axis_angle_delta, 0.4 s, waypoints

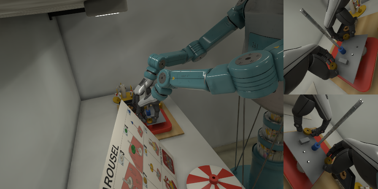R 598 -137 878, 0 -1 -100, 93 37 -1, 27, tips 15 25 124, 24 67 125, 6 68 126. L 585 -14 879, -1 0 -100, -90 45 0, 28, tips 16 -25 124, 24 -67 125, 6 -68 126. Base. Camera 624 678 1338, -3 -90 -44, -99 9 -13

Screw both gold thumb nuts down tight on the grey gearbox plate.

right position: 0.2 0.0 0.0; rotation: 0.01 0.02 1.00 40.5; gripper: 3.1; thumb: 0.0 -0.2 0.0; index: 0.0 0.2 0.0; middle: 0.0 0.2 0.0
left position: 0.1 -0.1 0.0; rotation: 0.00 0.00 1.00 40.7; gripper: 3.1; thumb: 0.0 0.2 0.0; index: 0.0 -0.2 0.0; middle: 0.0 -0.2 -0.1
base: 0.0 0.0 0.0
